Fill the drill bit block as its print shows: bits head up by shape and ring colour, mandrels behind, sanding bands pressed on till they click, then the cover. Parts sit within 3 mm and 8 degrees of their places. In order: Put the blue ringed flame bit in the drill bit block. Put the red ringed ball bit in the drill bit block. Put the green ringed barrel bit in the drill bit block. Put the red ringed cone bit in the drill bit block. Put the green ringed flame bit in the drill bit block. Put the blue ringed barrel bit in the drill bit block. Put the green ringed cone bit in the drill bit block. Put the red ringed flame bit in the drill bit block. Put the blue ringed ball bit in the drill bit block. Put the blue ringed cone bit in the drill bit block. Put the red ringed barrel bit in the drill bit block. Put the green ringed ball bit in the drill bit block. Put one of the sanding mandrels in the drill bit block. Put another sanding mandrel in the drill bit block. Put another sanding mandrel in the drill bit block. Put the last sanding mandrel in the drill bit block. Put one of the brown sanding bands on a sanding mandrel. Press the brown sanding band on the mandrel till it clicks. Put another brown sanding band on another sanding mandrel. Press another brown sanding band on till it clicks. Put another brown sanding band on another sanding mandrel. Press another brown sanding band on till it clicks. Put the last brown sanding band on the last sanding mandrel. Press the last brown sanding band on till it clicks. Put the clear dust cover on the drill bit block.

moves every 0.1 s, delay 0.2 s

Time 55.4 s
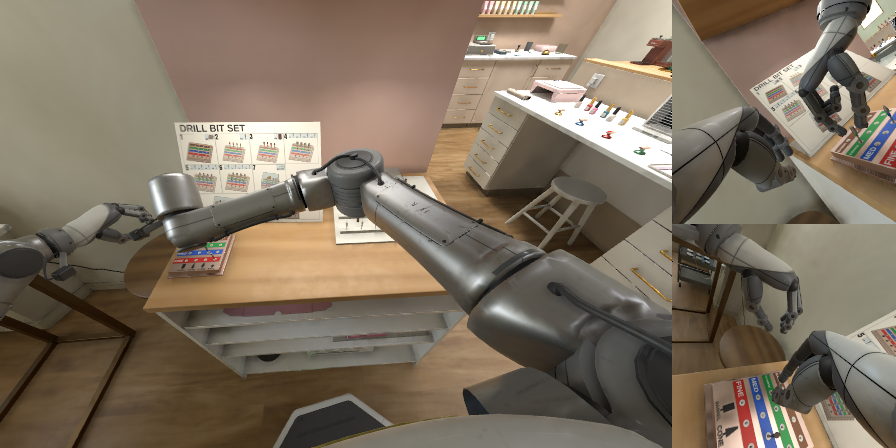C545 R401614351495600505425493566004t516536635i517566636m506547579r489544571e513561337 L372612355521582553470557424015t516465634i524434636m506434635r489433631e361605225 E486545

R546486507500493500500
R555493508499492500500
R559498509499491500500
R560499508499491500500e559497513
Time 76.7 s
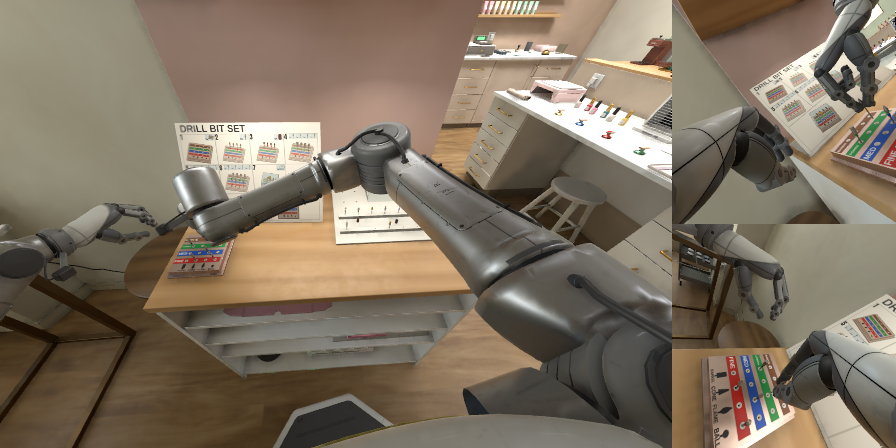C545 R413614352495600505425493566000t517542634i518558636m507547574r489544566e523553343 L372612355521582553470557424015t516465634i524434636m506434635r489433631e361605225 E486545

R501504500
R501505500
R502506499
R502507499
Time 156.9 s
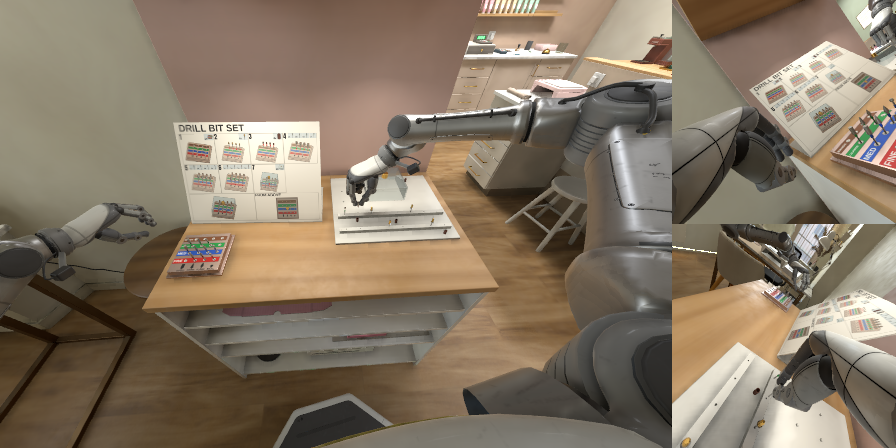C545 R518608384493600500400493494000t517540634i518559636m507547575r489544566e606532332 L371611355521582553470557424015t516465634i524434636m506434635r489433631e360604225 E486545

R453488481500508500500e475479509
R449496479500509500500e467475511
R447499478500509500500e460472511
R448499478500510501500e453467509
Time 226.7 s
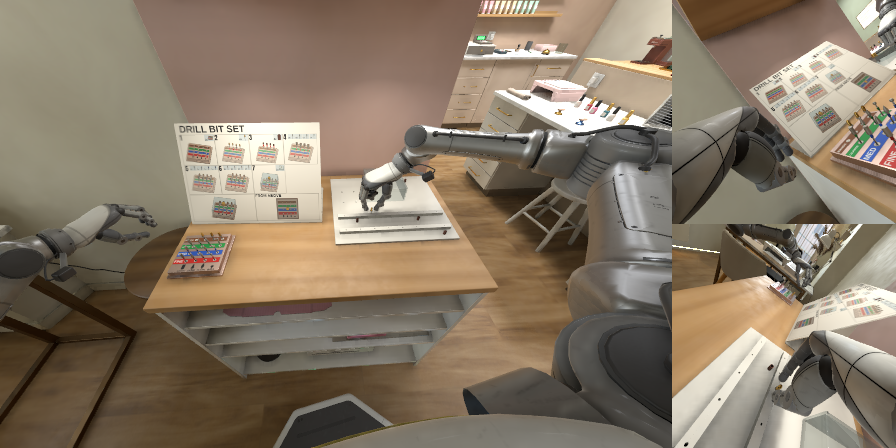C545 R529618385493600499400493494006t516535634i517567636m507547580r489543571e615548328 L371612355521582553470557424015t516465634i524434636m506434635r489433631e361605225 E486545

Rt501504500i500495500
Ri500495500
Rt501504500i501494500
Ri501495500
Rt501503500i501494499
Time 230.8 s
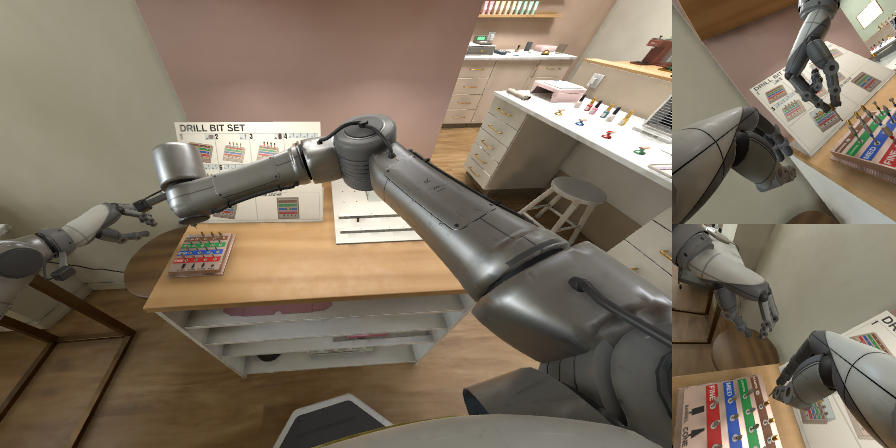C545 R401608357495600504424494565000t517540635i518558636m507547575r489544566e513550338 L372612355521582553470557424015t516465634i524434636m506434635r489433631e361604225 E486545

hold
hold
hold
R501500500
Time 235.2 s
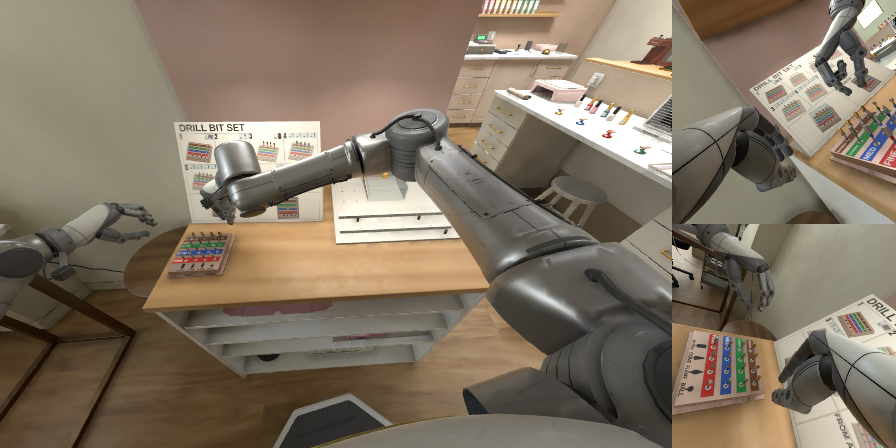C545 R431609363495600504414494550004t516536635i517565636m507547580r489543571e544548348 L372612355521582554470557424015t516465634i524434636m506434635r489433631e361604225 E486545

R557500510499488499500e551487499
R557500510499488499500
R556497511499488499500
R557501510499488498500
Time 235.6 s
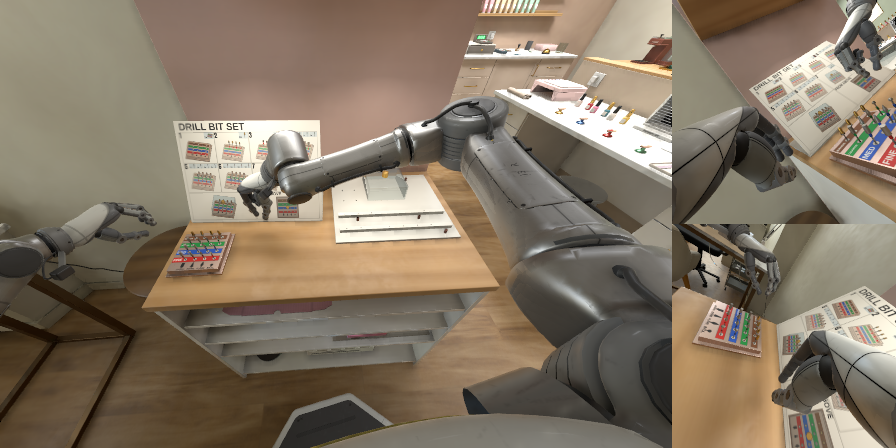C545 R453608367496600503407495536004t516536635i517565636m507547580r489543571e567543348 L372611355521582554470557424015t516465634i524434636m506434635r489433631e361604225 E486545

R556500510499488498500
R556499511499488498500
R556499511499489499500
R557499512499489499500
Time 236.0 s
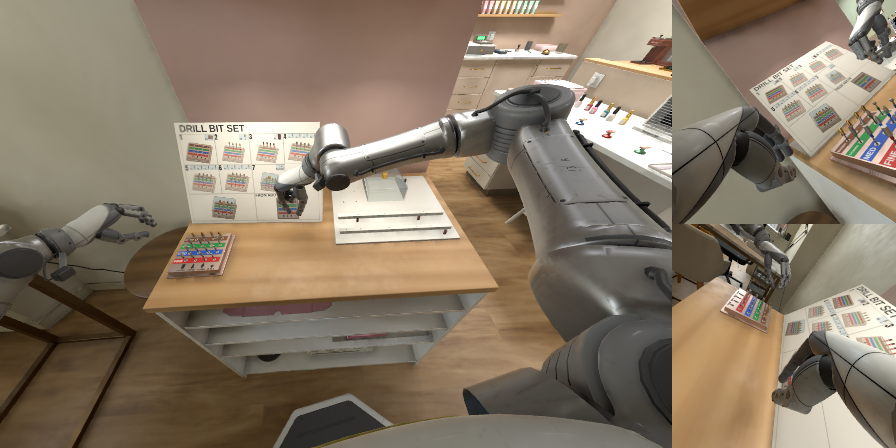C545 R476609372498600502402497519004t516536635i517565636m507547580r489543571e585537343 L372612355521582554470557424015t516465634i524434636m506434635r489433631e361604225 E486545

R557499511499489498500e532498486
R556499512499490498500e529500486
R556500511499490498500e528505486
R552505511499491499500e524510488
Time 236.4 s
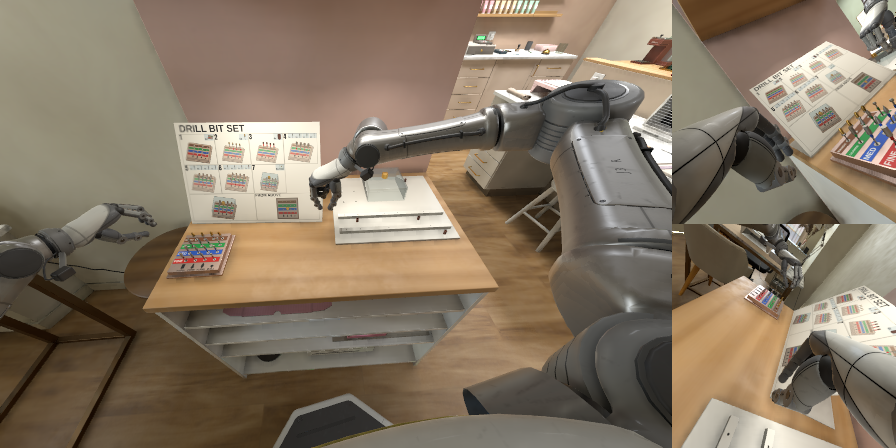C545 R499608377499600501400499505004t516536635i517565636m507547580r489543571e599535337 L371611355521582554470557424015t516465634i524434636m506434635r489433631e360604225 E486545

R547514510499493499500e518512491
R534521507499495499500
R518522503
R506516501
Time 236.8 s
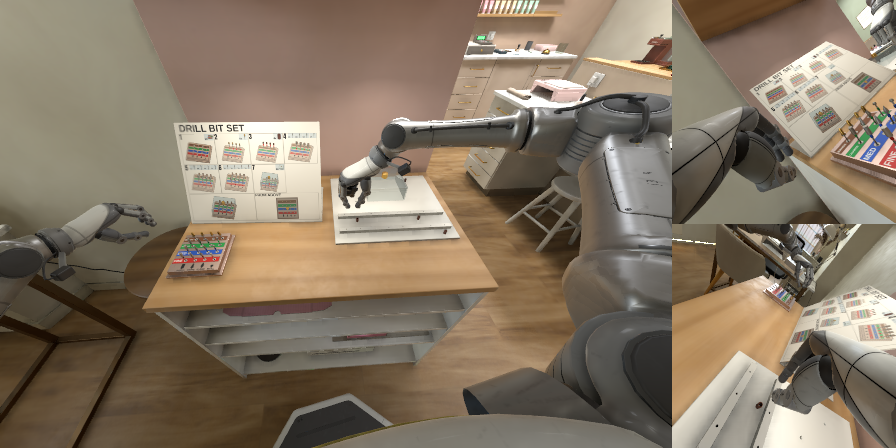C545 R517613381499600500400499494004t516536635i517565636m507547580r489543571e608539332 L371611355521582553470557424015t516465634i524434636m506434635r489433631e360604225 E486545

R501508499
hold
hold
hold
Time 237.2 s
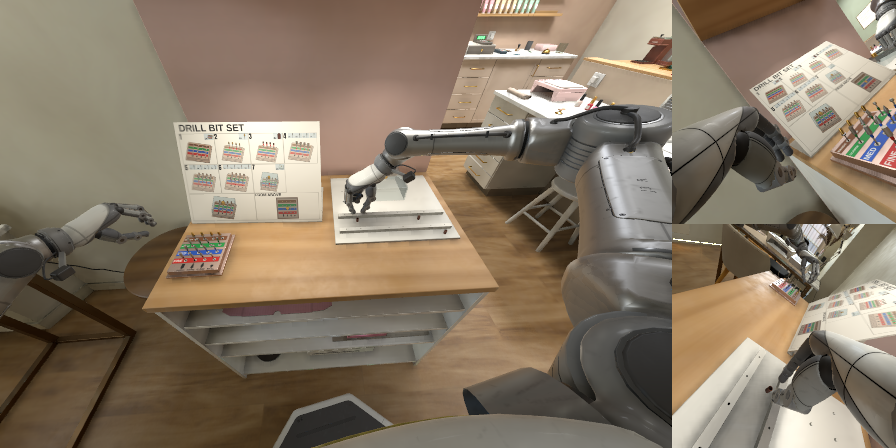C545 R518618381500600500400500494004t516536635i517565636m507547580r489543571e608542333 L372611355521582553470557424015t516465634i524434636m506434635r489433631e360604225 E486545

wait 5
R500506497t500499500i500502500
R500512495t500498500
R500515495
R500513497
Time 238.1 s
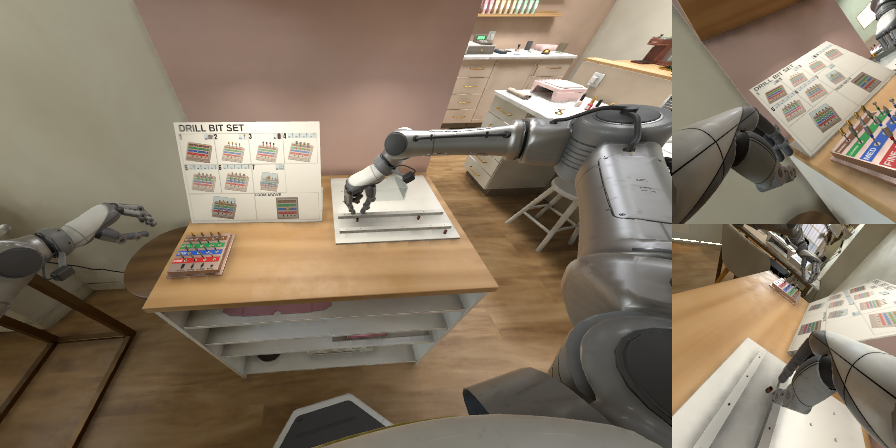C545 R518619381500600500400500494005t516535635i517566636m507547580r489543571e608543333 L371611355521582553470557424015t516465634i524434636m506434635r489433631e360604225 E486545

R501508499
R501503500
hold
hold
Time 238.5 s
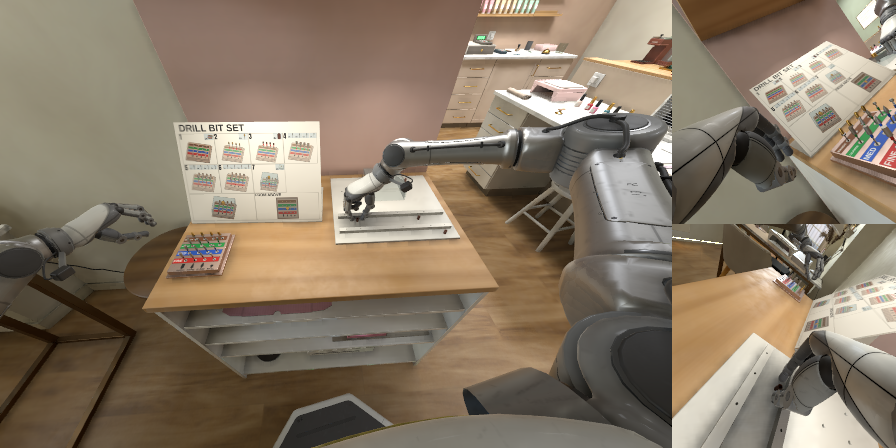C545 R518624380500600500400500494007t516534635i517567636m507547580r489543571e608545333 L371611355521582553470557424015t516465634i524434636m506434635r489433631e360604225 E486545

Rt500503500i500497500
Rt501507500i500493500
R501499498i501493500
Rt501506500i501493500
Rt500502499
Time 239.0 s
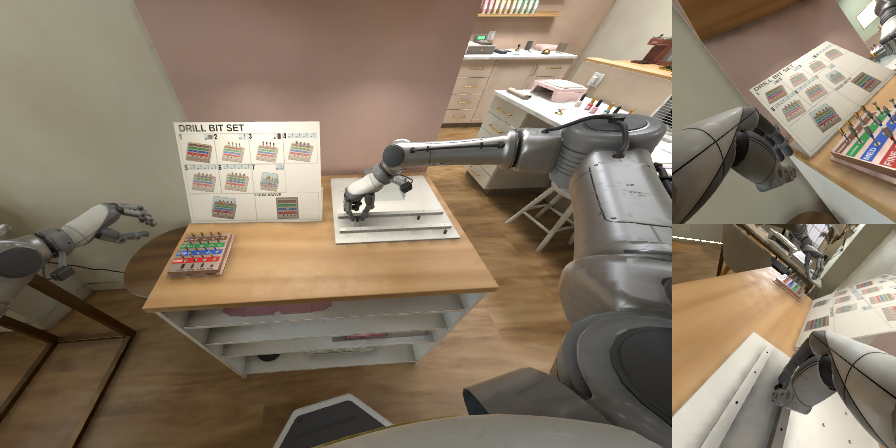C545 R518624380500600500400500494000t516538635i517562636m507547580r489543571e608545333 L371611355521582553470557424015t516465634i524434636m506434635r489433631e360604225 E486545

Rt501505498i501493497m500500498r500500498
Ri501494497m500500496r500500497
Rt501508498i501494498r500500497
Rm500500497r500500497
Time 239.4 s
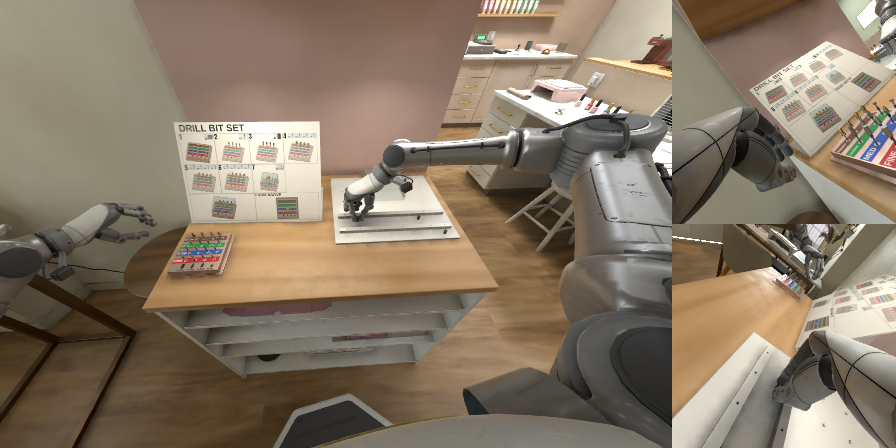C545 R518624380500600500400500494000t516538635i518558636m506547579r489543570e608545333 L371611355521582553470557424015t516465634i524434636m506434635r489433631e360604225 E486545

hold
Rt502510498m500500498r500501498
R500497499
R500489499
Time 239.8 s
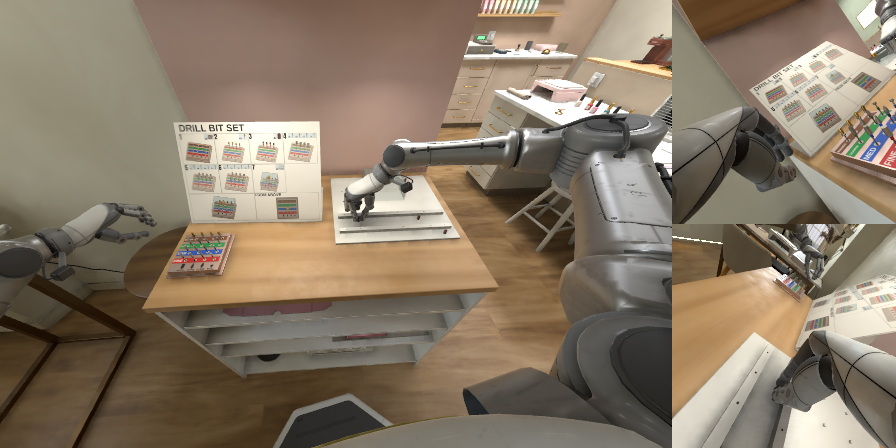C545 R518624380500600500400500494000t516537635i518557636m507548575r489544567e608545333 L371611355521582553470557424015t516465634i524434636m506434635r489433631e360604225 E486545

R499479499
R493467498500501500500e497482500
R483461496500503500500
R466471492500506500500
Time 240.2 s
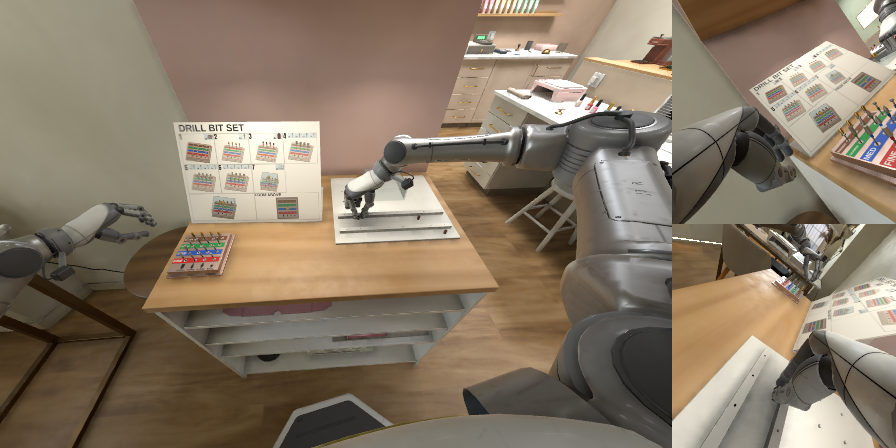C545 R518619379500600500400500494000t516537636i518557636m507547574r489544566e608541332 L371611355521582553470557424015t516465634i524434636m506434635r489433631e360604225 E486545

R452486489500509501500
R445496487501511501500e469491516
R444499487501512502500e464492517
R444499487501513502500e462497517
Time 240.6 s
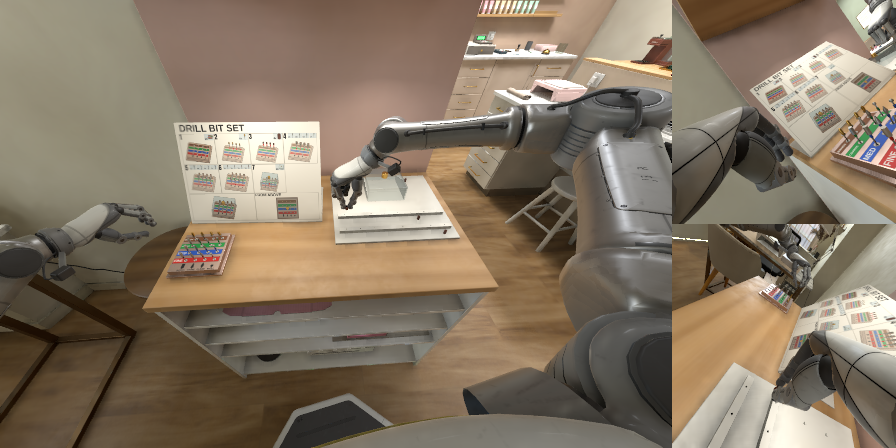C545 R502609377500600500400500504000t516537636i518557636m507547574r489544566e600535337 L371611355521582553470557424015t516465634i524434636m506434635r489433631e360604225 E486545

R445500487501514502500
R444500487501514502500
R444500486501514502500
R444500487501515502500
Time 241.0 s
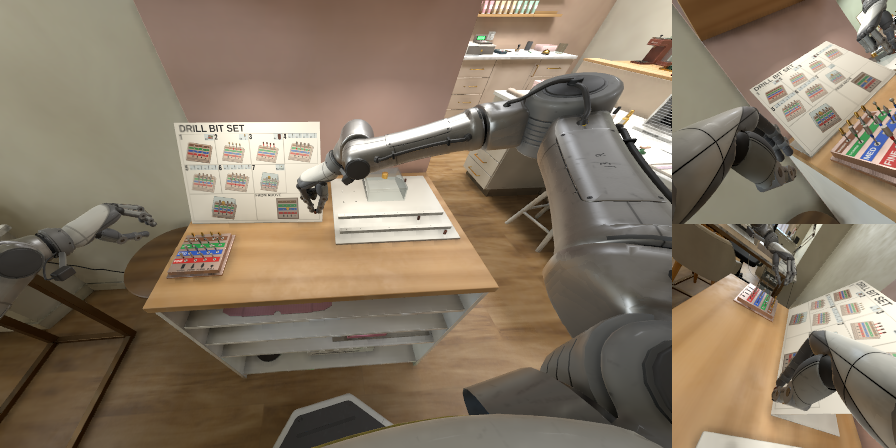C545 R479609372499600501403499522000t516537636i518557636m507547574r489544566e584536343 L372612355521582553470557424015t516465634i524434636m506434635r489433631e361604225 E486545

R445500487501515503500
R445500488502515503500e451522509
R445499488502514502500e447518506
R444499488501514502500e442514502
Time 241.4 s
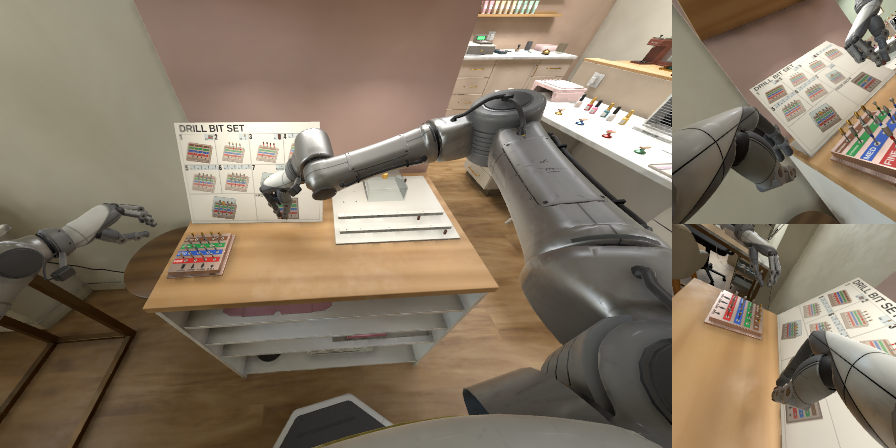C545 R456609367497600501409497542000t516537636i518557636m507547574r489544566e566544348 L372612355521582553470557424015t516465634i524434636m506434635r489433631e361604225 E486545

R444500487501513502500
R446499488501512501500
R452500489501510501500
R465505492501507501500
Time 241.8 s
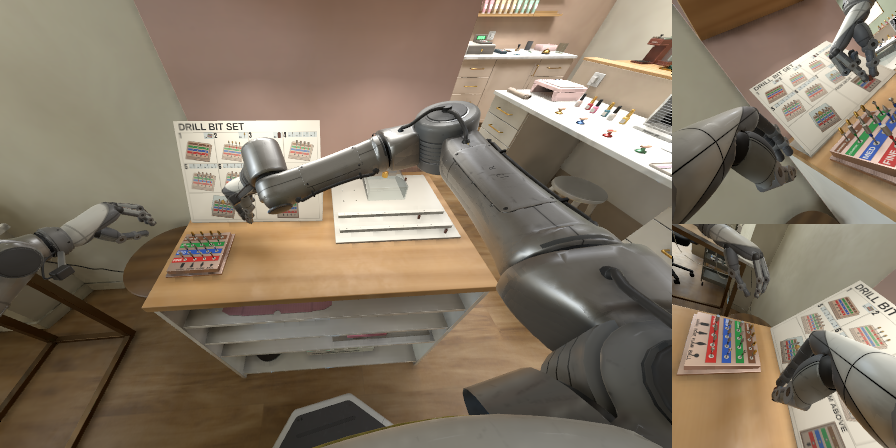C545 R433608362496600503419495558000t516537636i518557636m507547574r489544566e542547347 L372610355521582553470557424015t516465634i524434636m506434635r489433631e361604225 E486545

R480509495501505501500
R492507498501503501500
hold
hold
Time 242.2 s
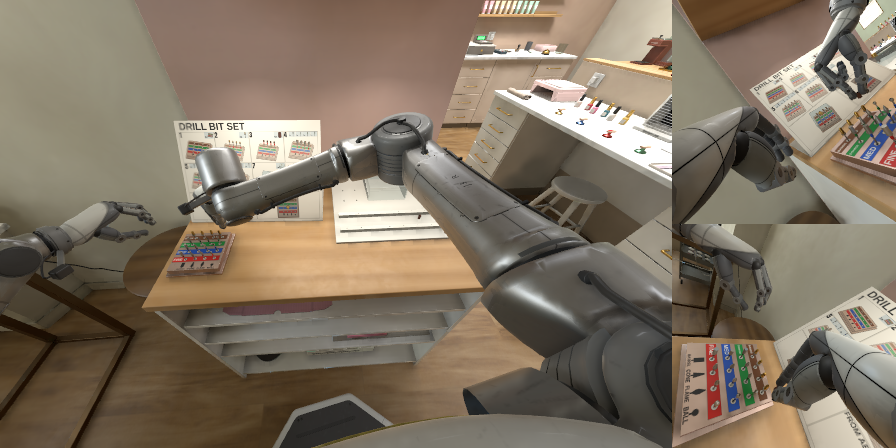C545 R420610359495600504425494565000t516537636i518557636m507547574r489544566e531551345 L372610355521582553470557424015t516465634i524434636m506434635r489433631e361604225 E486545

hold
hold
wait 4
R498501497
R496502496
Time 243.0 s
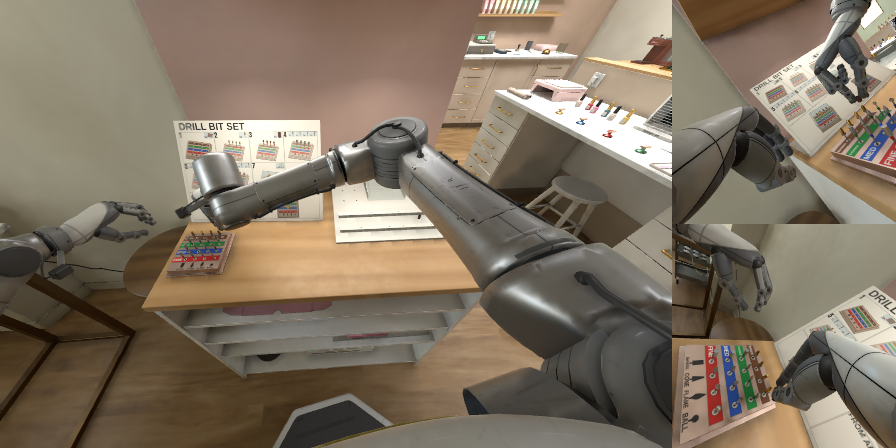C545 R419611359495600504425493566000t516537636i518557636m507547574r489544566e531551345 L372610355521582553470557424015t516465634i524434636m506434635r489433631e361604225 E486545

R497502497
R499502499
R501502499
R502503499
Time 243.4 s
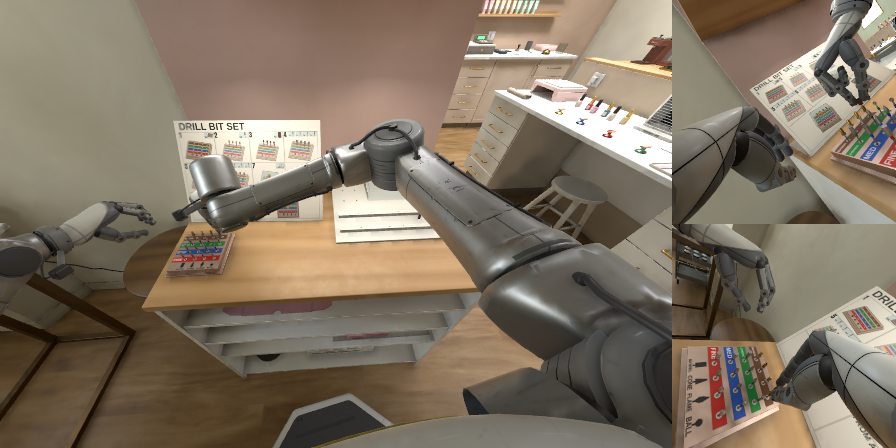C545 R418612358495600504425493566000t516537636i518557636m507547574r489544566e529552345 L372610355521582553470557424015t516465634i524434636m506434635r489433631e361604225 E486545

R502504499
R502505500
R502504500
R502503500
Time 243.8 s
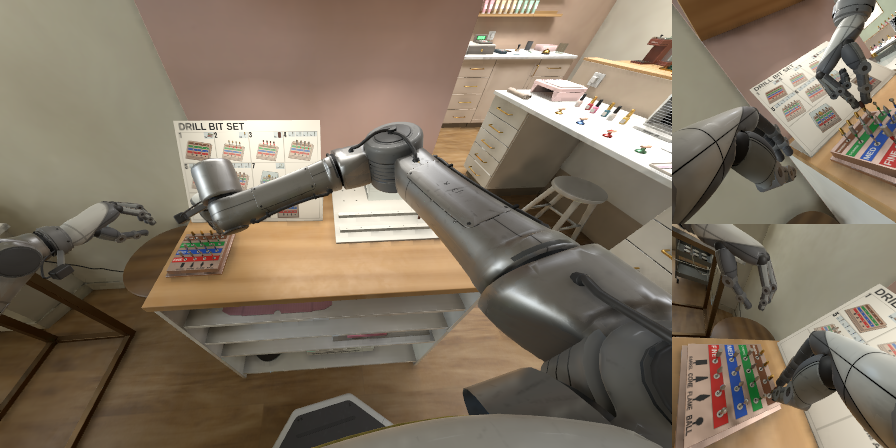C545 R418614358495600504425493566000t516537636i518557636m507547574r489544566e529554345 L372610355521582553470557424015t516465634i524434636m506434635r489433631e361604225 E486545

R502501499
R502500499
hold
hold
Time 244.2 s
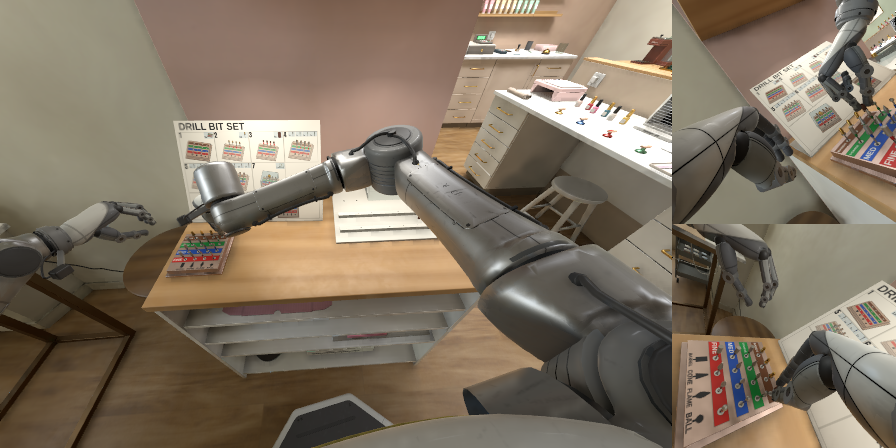C545 R418615358495600504425493566000t516537636i518557636m507547574r489544566e529554345 L372610355521582553470557424015t516465634i524434636m506434635r489433631e361604225 E486545

Rt502508498i500498499
Rt501503499i500499500
Rt500499500i500501500
hold
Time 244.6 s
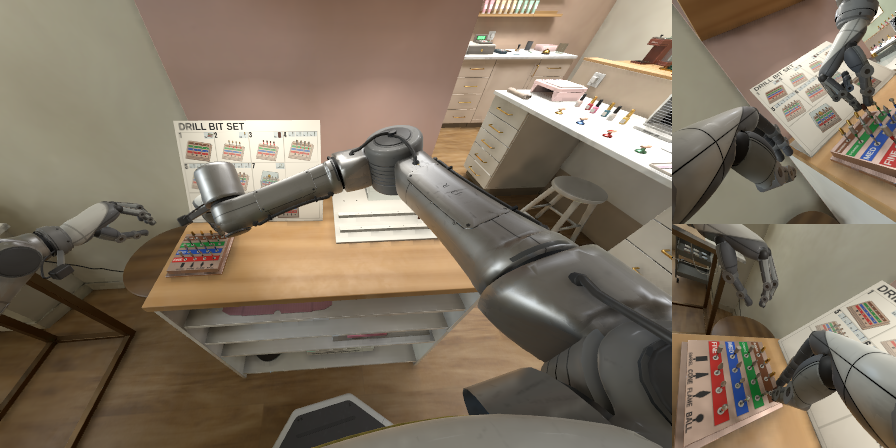C545 R418615359495600504425493566000t516537636i518557636m507547574r489544566e530554345 L372610355521582553470557424015t516465634i524434636m506434635r489433631e361604225 E486545

Rt500499500i500501500
Ri499503501
Rt500499499i499506501
Rt500496499i499511501m500500502r500500502
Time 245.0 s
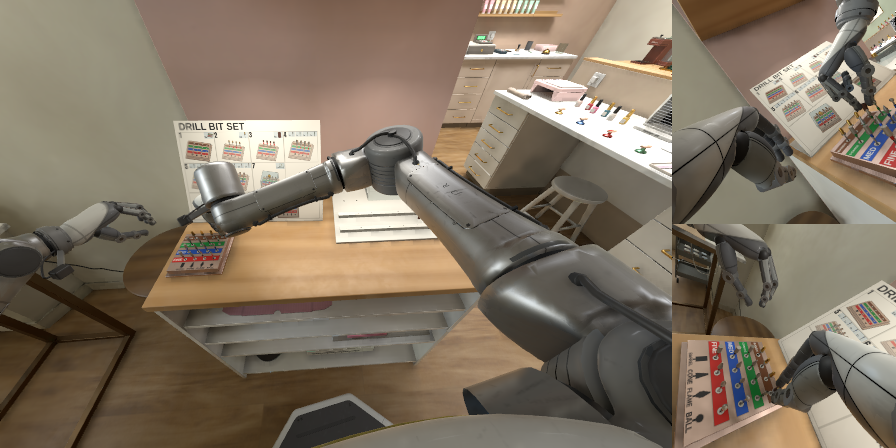C545 R418615359495600504425493566002t516534636i518556636m507547574r489544566e530554345 L372610355521582553470557424015t516465634i524434636m506434635r489433631e361604225 E486545

Ri498513501m500500504r500499504
Rt500499499i499508499m500500504r500499504
Rt501503499i500504498m500500503r500499503
Rt501504500
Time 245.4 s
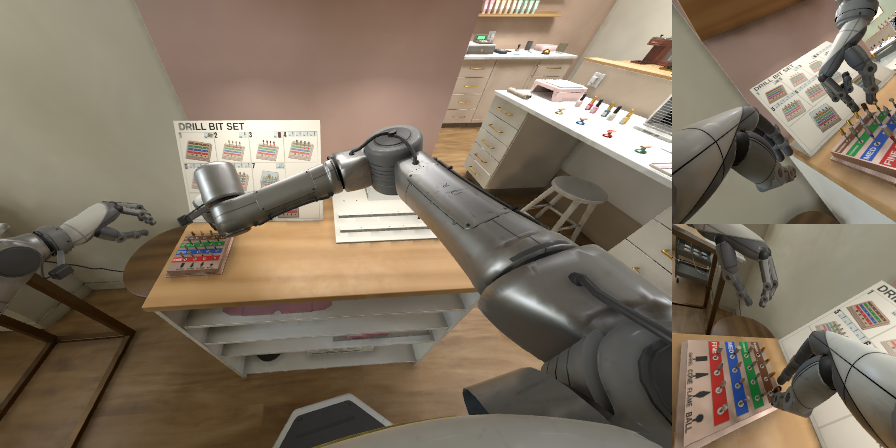C545 R418615359495600504425493566009t515531635i516565638m507547578r489544569e530554345 L372610355521582553470557424015t516465634i524434636m506434635r489433631e361604225 E486545

Rt501504500i500501500m500500501r500500501
R501498499
R501497499
R501492499i500499500
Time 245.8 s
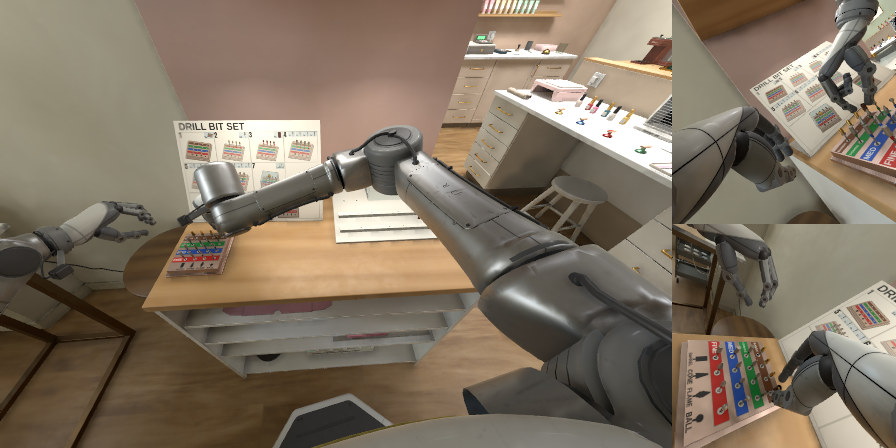C545 R418615359495600504425493566005t516535634i517566636m507547580r489543571e530554345 L372610355521582553470557424015t516465634i524434636m506434635r489433631e361604225 E486545

R500487500
R496488504
R492493507
R494498505
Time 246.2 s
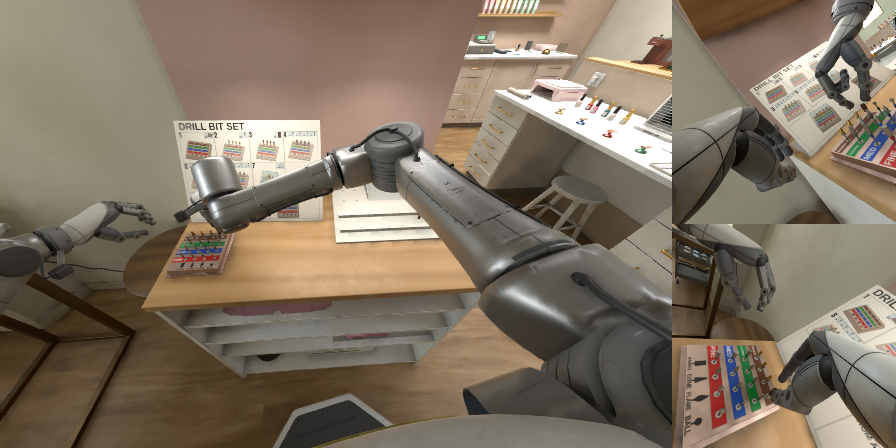C545 R417611359495600504425493566004t516536634i517565636m507547580r489543571e529552345 L372610355521582554470557424015t516465634i524434636m506434635r489433631e361604225 E486545

R498500501
R501502499
R501503499
R501505499
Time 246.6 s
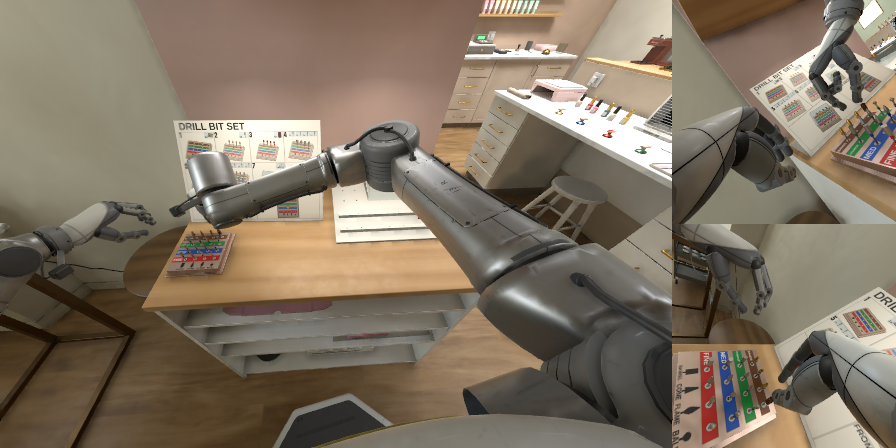C545 R416611361495600504425493566004t516536634i517565636m507547580r489543571e527552344 L372610355521582553470557424015t516465634i524434636m506434635r489433631e361604225 E486545

R501506499
R502507499
R502509499
hold
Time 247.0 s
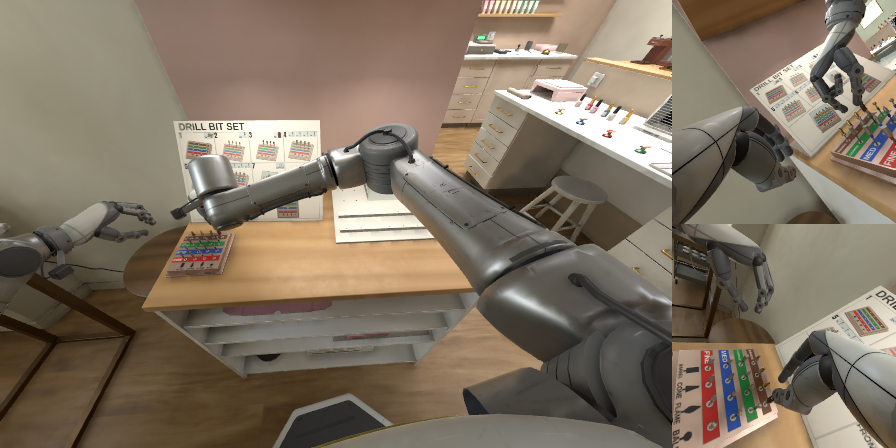C545 R415613361495600505425493566002t517538633i517565636m507547580r489543571e527554344 L372610356521582554470557424015t516465634i524434636m506434635r489433631e360604226 E486545

Rt499496502
R501504500t499494502e498499499
R501500499t499493503
R501497499t499492502
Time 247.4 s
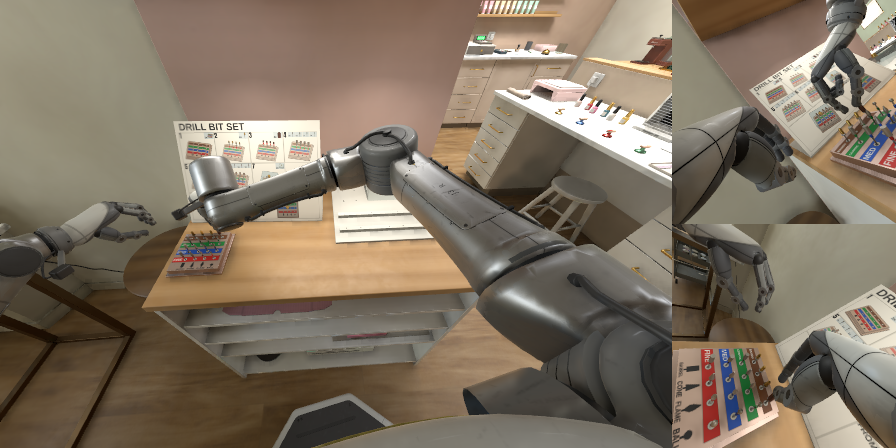C545 R415614361495600504425493566000t517541633i517565636m507547580r489543571e526554344 L372611356521582553470557424015t516465634i524434636m506434635r489433631e360604226 E486545

R502495499t499493502
R502495499t499495501
Rt500501500
R501498499t501503499
